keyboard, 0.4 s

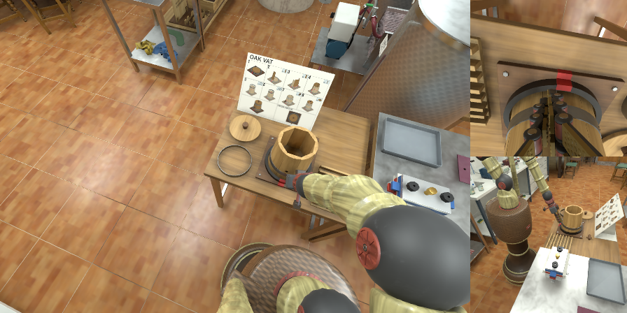R 247 890 327, 6 91 40, -99 0 14, 0. Base. Camera 1760, 0 90 44, 100 0 0

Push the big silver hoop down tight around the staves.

> f6 s1
